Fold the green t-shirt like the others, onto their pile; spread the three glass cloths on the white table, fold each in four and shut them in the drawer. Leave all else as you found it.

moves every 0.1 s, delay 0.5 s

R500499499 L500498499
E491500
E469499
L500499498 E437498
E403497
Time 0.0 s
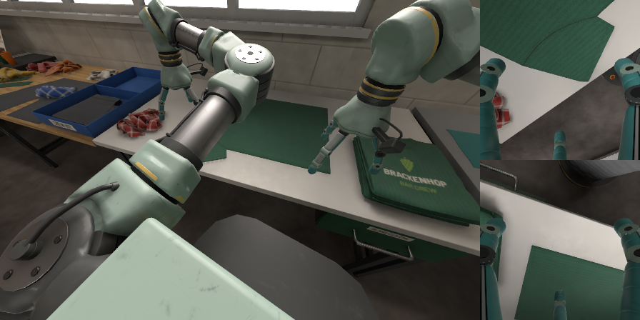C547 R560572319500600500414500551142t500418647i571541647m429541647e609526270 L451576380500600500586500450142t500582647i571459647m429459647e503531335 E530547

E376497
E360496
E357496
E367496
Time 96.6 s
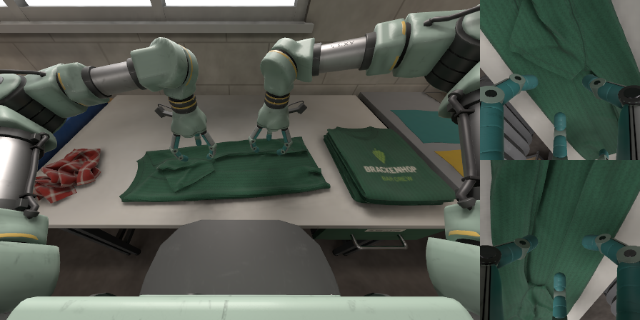C549 R523590345501600500483500401065t500459646i535520646m465520646e583516313 L467588336500600500489500599065t500541647i535480647m465480647e401539313 E500549

hold
L499499499
hold
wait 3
B500496500
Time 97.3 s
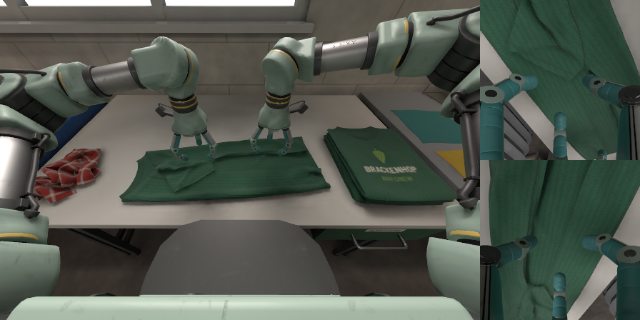C549 R524590345501600500483500401065t500459646i535520646m465520646e584515313 L468588336500600500489500599065t500541647i535480647m465480647e402538313 E500549

B500485500
B500469501
B500455501
B500446501
B500444501
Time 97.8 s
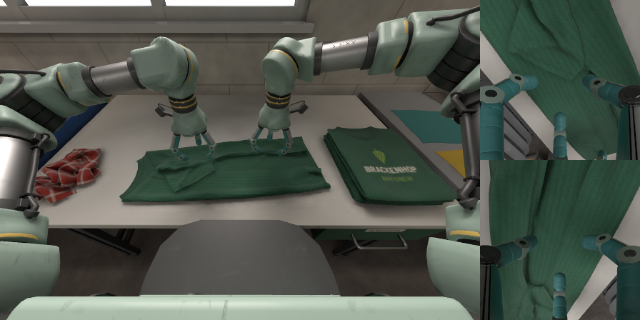C549 R524590345501600500483500401065t500459646i535520646m465520646e584515313 L467588336500600500489500599065t500541647i535480647m465480647e402539313 E500549

B500448501
R495499498500500500500 B500458501
B500472501
B500487500
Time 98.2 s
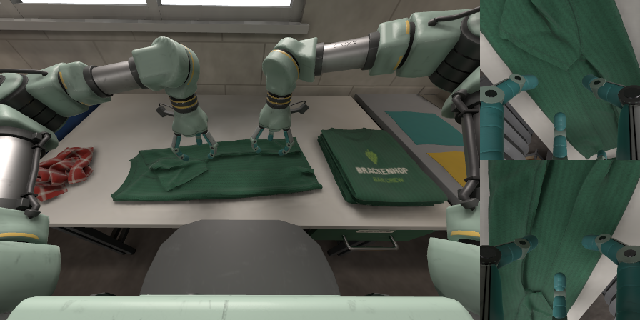C549 R525590344502600500483500401065t500459646i535520646m465520646e587515313 L469588336501600500489500599065t500541647i535480647m465480647e405538314 E500549

R495498499
hold
hold
hold
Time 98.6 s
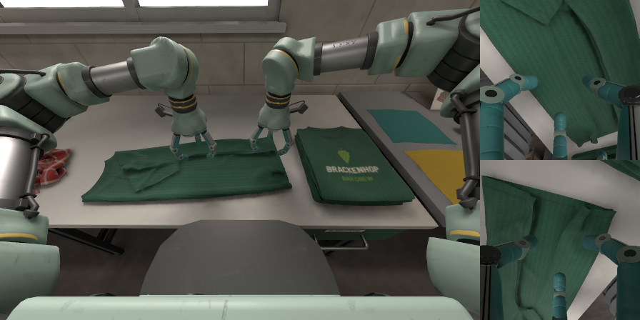C549 R523590345500600500483500401065t500459646i535520646m465520646e582515313 L467588336500600500489500599065t500541647i535480647m465480647e399539313 E500549

hold
hold
hold
hold
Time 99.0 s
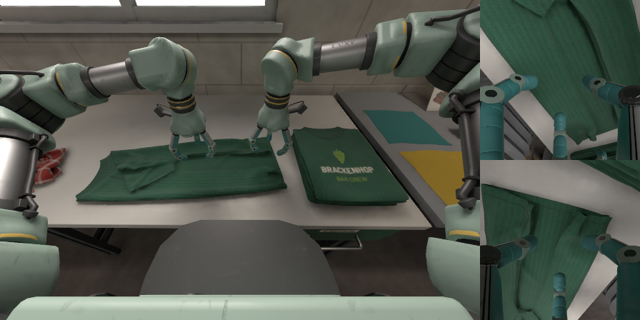C549 R523590344501600500483500401065t500459646i535520646m465520646e585516313 L467588336501600500489500599065t500541647i535480647m465480647e402539313 E500549

R500499497t500504500i497498500m503498500 L504499504500497500500t500495500i496502500m504502500
R502500494t500504499i495497499m506497499 L509499510500493500500t500491498i489507497m511506497
R504501491t500516496i481489494m520489494 L516499519500487500500t500497500i497502500m503502500
R505501488t500504499i496498499m505498499 L522499525500483500500t500490497i488507496m513507496
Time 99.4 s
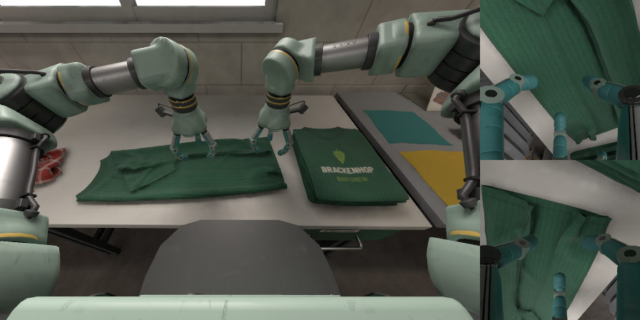C549 R523590344500600500483500401065t500459646i535520646m465520646e584516313 L467588336500600500489500599065t500541647i535480647m465480647e401539313 E500549

R505501487t500514496i483491494m516491494 L525500529500480500500t500502501i503498501m497498501
R505502486t500493502i508505503m491505503 L526500530501479500500
R504502486500499500500 L526501529501479500500
R504502487 L526500528501479500500
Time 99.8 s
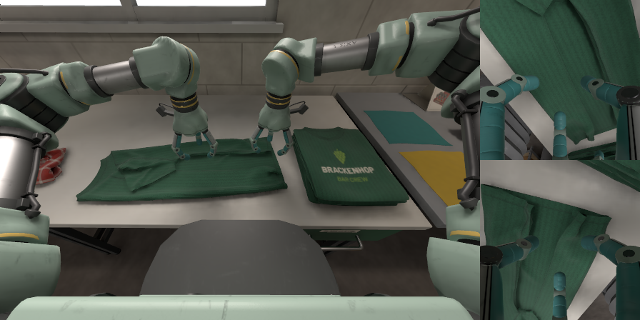C549 R524590344501600500483500401060t500462646i533519646m467518646e585516313 L468588338500600500487500599057t500537646i531482646m469482646e403538314 E500549

R504502487t500497501 L527501526501479500500
R504503488i502501501 L527501525501479500500
R503503489 L527502523501479500500
R503503490 L527502521501479500500
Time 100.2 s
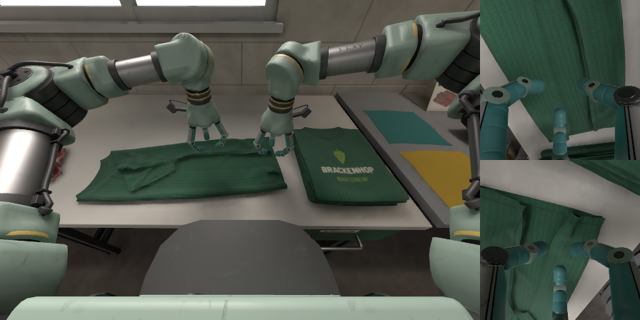C549 R525591340500600500483500401032t500473643i520512642m480511643e587516312 L475589346500600499467501594050t500534646i528484646m472484646e412537318 E500549

R502504490 L527502519500479500500
R502504491 L527502518500479500500
R503505490 L530504518500479500500
R503505491 L534506519501479500500
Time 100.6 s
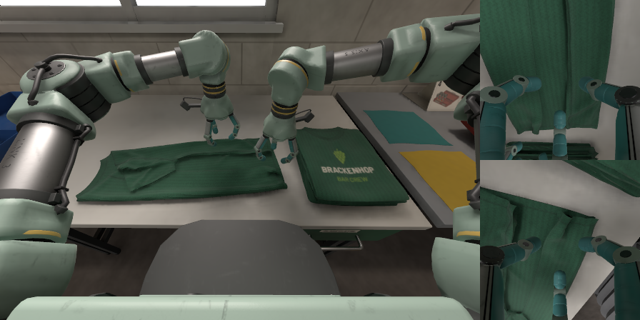C549 R526592336500600500484500401055t500464646i531518646m469518646e589516311 L484589356500600500445500584056t500536647i531482646m469482646e423536321 E500549

R503506490 L537508519501479500500
R502507491 L538510518501479500500
R502507491 L538511517501479500500
R502508492 L538513515501479500500
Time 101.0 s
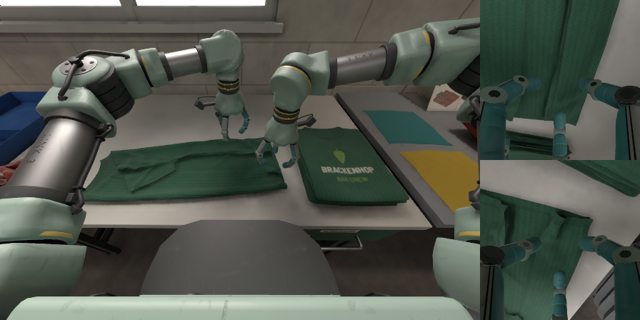C549 R527594334501600499484500401056t500464646i531518647m469518646e591517310 L493590363500600499427500569056t500536647i531482646m469482646e435535323 E500549

R502508493 L539515513501479500500
R501508494 L538516510501480499500
R500507495 L533513507501483499500
R500506496 L525510503501486499500
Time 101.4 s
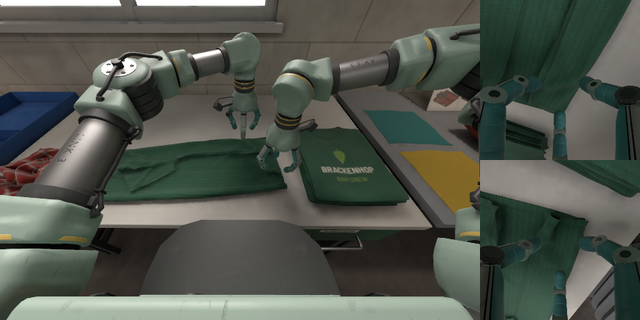C549 R528596331500600500484500401056t500464646i531518647m469518646e592518310 L504593369499600499413500549056t500536647i531482646m469482646e450536324 E500549

L514506500501491500500
L505503497
hold
hold
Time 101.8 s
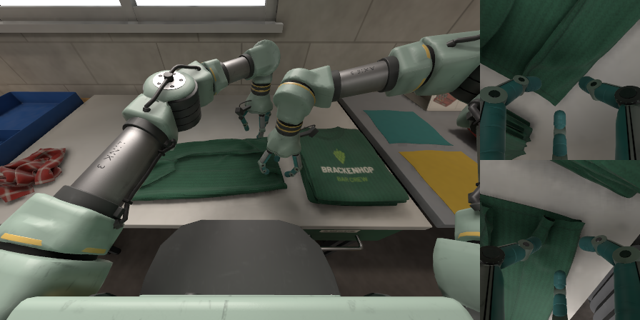C549 R529599329500600499484500401056t500464646i531518647m469518646e593519310 L517598374499600499404500528056t500536647i531482646m469482646e470541322 E500549

hold
hold
hold
hold
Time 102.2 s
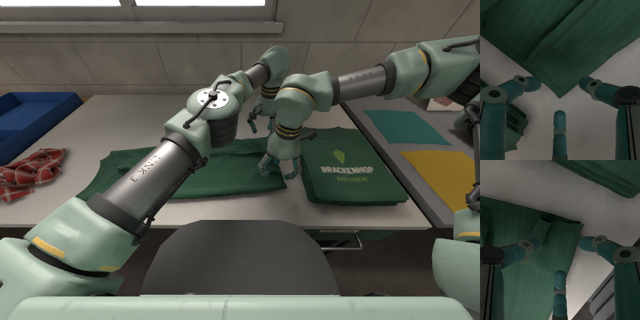C549 R529601328500600499484500401056t500464646i531518647m469518646e593520311 L524601376500600500401500516056t500536647i531482646m469482646e487545315 E500549

R498499499
hold
hold
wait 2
R499510498 L498510496e493507504
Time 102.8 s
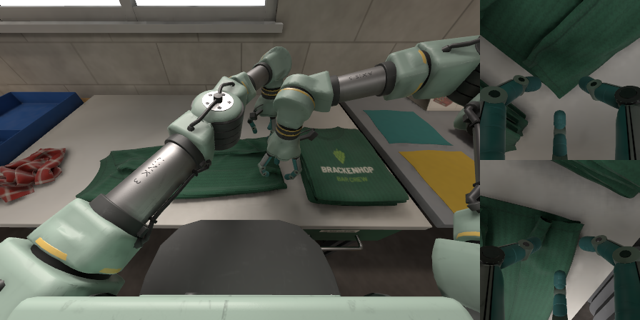C549 R529601328500600499484499401056t500464646i531518647m469518646e593520311 L524601376500600500401500515056t500536647i531482646m469482646e489546315 E500549

R499521498 L498521496e490513506
R500531498 L497532495e487519508
R500533498e499517507 L498533495e489521506
R500526498e498518507 L497526495
R499517498e499512505 L498516495
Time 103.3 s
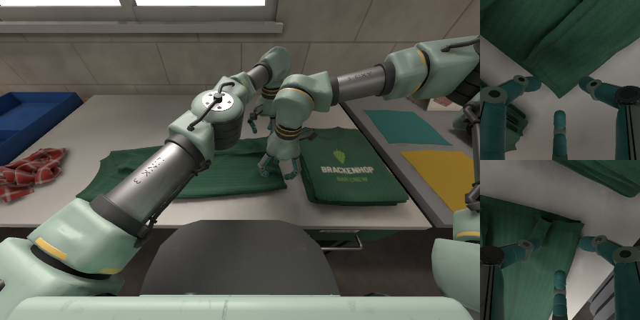C549 R529601328500600499484500401056t500464646i531518647m469518646e593520311 L524601376500600500401500515056t500536647i531482646m469482646e489546315 E500549

R499509498 L498509496
R499506499 L498506496
hold
hold
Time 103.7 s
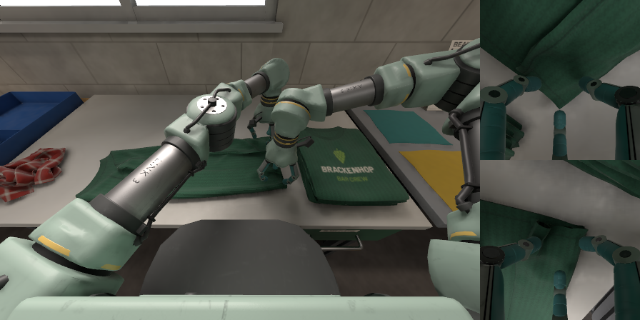C549 R529609328501600499484499401056t500464646i531518647m469518646e592525313 L524609376499600500401500515056t500536647i531482646m469482646e485550317 E500549

hold
Rt500504501i496497500m504498501 Lt500495500i496502500m504503500
R498500500 L497500496
Rt500504500i496497500m504498500 Lt500495500
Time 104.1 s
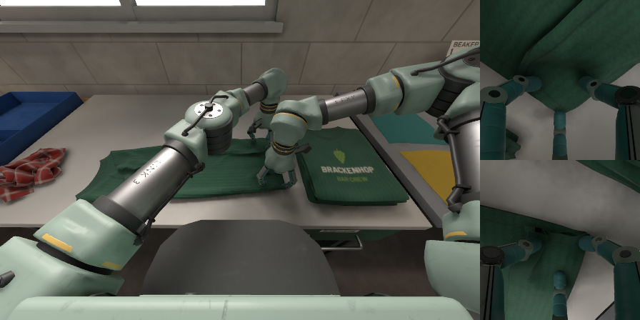C549 R529614328501600499484500401056t500464646i531518647m469518646e592528314 L524614376500600500401500516056t500536647i531482646m469482646e484553317 E500549

R498501500t500506500i495498500m505497500 L496499496t500495500i497502501m504502500
R498501500t500506500i495498500m505497500 L496500496t500495500i497502501m504502500
R498501500t500505500i495498500 L496500496t500495500i497503500m504502500
R497501500t500506500i496497500m505497500 L496500496t500494500i496503500m504502500
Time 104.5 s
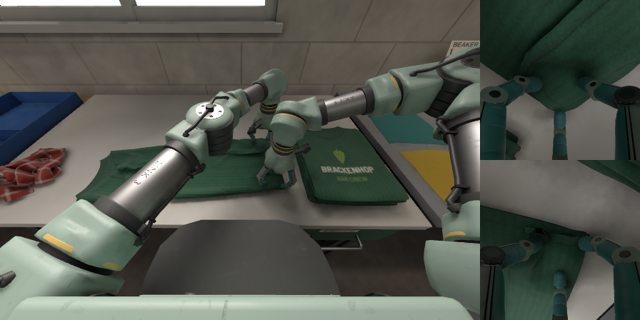C549 R529614328500600500484500401051t500467647i529517647m471517647e592528314 L524615376500600500401500516050t500533647i529483646m471484646e484553318 E500549

Rt500506500i496497500m505497500 Lt500494500i496503500m504502500
R498501500t500506500i496497500m505497500 L497500496t500494500m504502500
R498501500500500500500t500506500i495498500m505496500 Lt500494500i496503500m504502500
R498501500t500506500i495498500m505496500 L496500497t500494500i496503500m504502500
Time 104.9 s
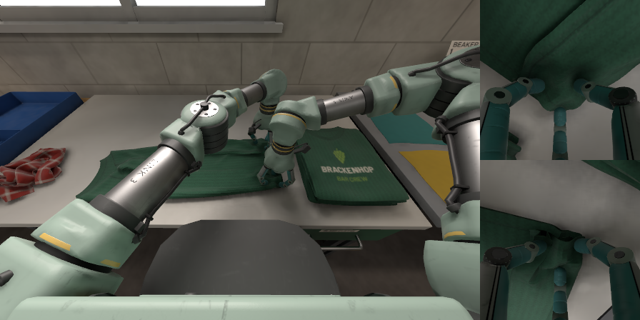C549 R529614329500600500484500401042t500472647i525515647m475515647e591528315 L524615375500600500401500515042t500528647i526484647m475486646e481553319 E500549

R498501500t500506500i495498500m505496500 L496500497t500494499i496503500m504503500
R498501501t500507499i495497500m506497499 L496500496t500494499i496503500m504503500
R498501501t500507499i495497500m506497499 Lt500494500i496503500m504503500
R498501500t500507499i495497499m506497499 Lt500495500i496503500m504503500
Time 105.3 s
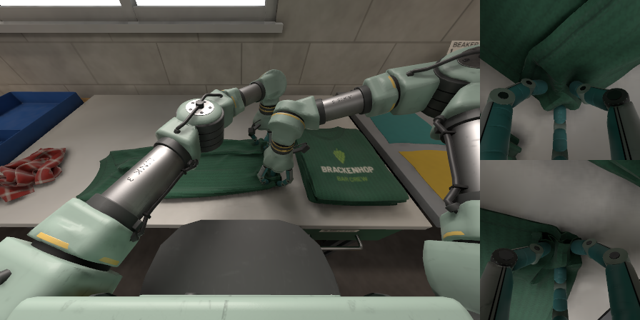C549 R528614329500600500484500401031t500478647i521512647m479513647e591528315 L523615375500600500401500515032t500522647i522486647m479488647e479552320 E500549

R498501500t500506499i495497499m505497499 L497500497t500495500i495504500m505502500
R498501500t500506499i494496499m505496499 L497500497t500494500m505503500
R498501500t500501499i499499499m505496499 L496500497t500493499i495504499m505503499
R497501500i499499499m506496499 L496501497t500493499i494504499m506504499
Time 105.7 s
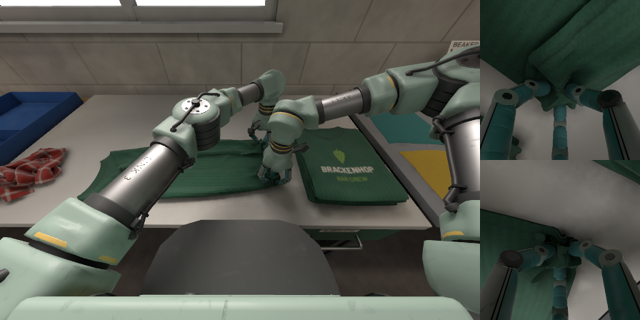C549 R528614329500600500484500401020t500484647i517510647m484510647e591528315 L523615374500600500401500515022t500515647i519488647m483491647e477552320 E500549

Rt500502499i497498499m502499499 L497501496t500498498i494504499m506504499
R498501500t500515493i481489490m517490489 Lm502502499
Rt500526484i467481476m530483475 Lt500489495i490507495m511507494
R499501500t500533476i461477463m537478463 Lt500476487i476515482m526515480
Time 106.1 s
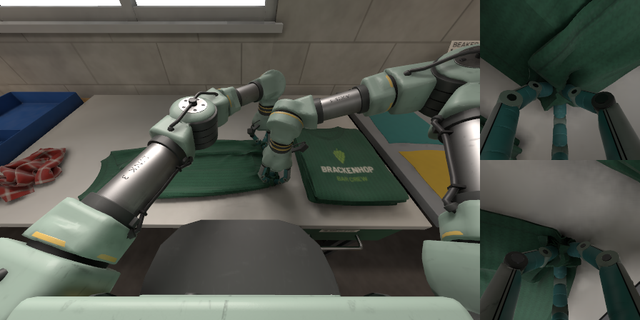C549 R527614330500600500484500401014t500489647i515509648m487508647e590528315 L522614374500600500401500515014t500511648i516490647m487492648e475552321 E500549

Rt500531476i463479464m536479464 Lt500466477i465522467m537522465
Ri464479465m535479465 L498500498t500465473i463523463m538523461
Rt500530477 Li464522465
Lt500467474
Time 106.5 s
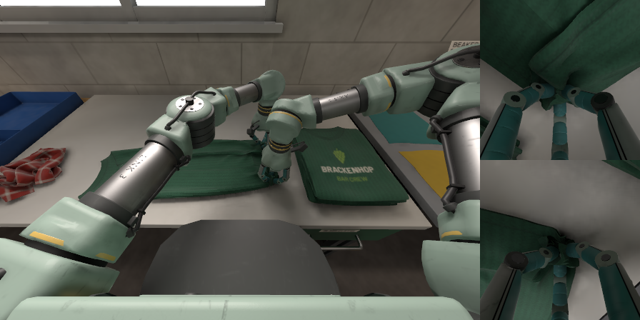C549 R527614330500600500484500401007t500491646i512507646m490506646e590529316 L522614373500600500401500515010t500510647i512492647m489493648e474552322 E500549

hold
R499499499 L498499498
R498495498 L498494499
R496489498 L496488499
R493480496 L492479499
R489473496 L488472498
R485469495 L484469498
R482469495 L481469497
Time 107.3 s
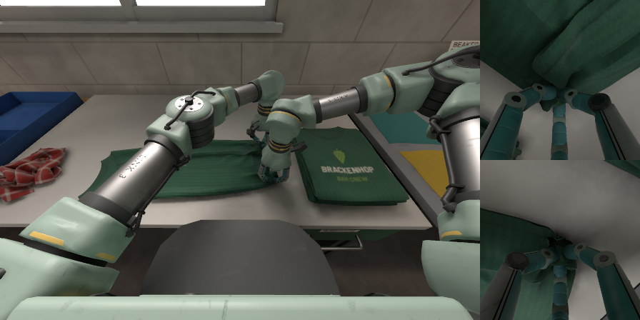C549 R527614330500600500484500401005t500492645i511506645m491506645e590529315 L522615373500600500401500515004t500507646i510493645m491493646e474552322 E500549

R480470495 L479470497
R479473495 L478473496
R481477496 L481477496
R485483496 L484482497
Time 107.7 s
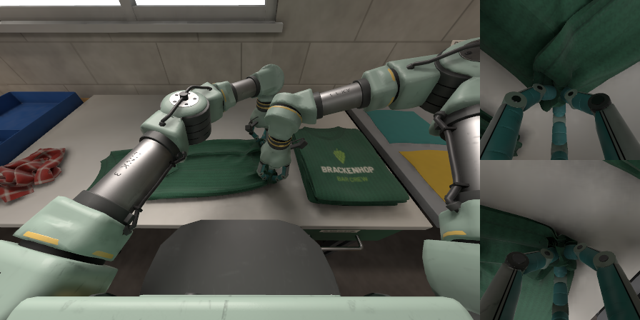C549 R525610329500600500484500401005t500492645i511506645m491506645e589526315 L520610373500600500401500515004t500506646i510493645m491493646e471548322 E500549

R490489497 L490488498
hold
hold
hold
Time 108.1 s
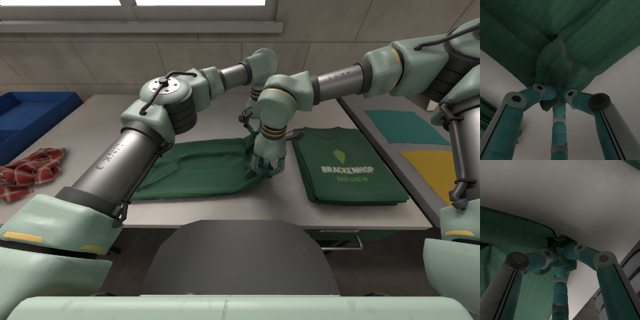C549 R519600328500600500484500401005t500492645i510506645m491506645e584520314 L514600373500600500401500515004t500506646i510493645m491493646e463543324 E500549

hold
hold
hold
L498499498
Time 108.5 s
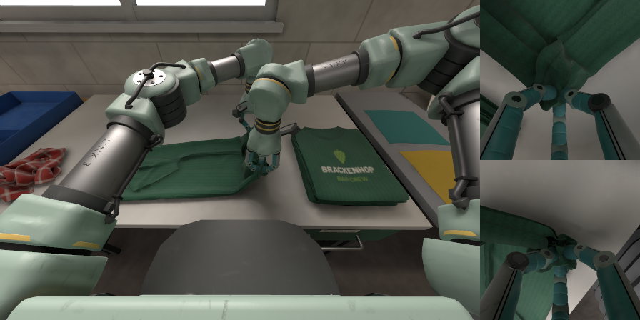C549 R516596328500600500484500401005t500492645i510506645m491506645e582517315 L511596372500600500401500515004t500506646i510493645m491493646e459540324 E500549

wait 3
R499497499 L499497498
R499491499 L498491498
R497483499 L497483498
R495473499 L494472499
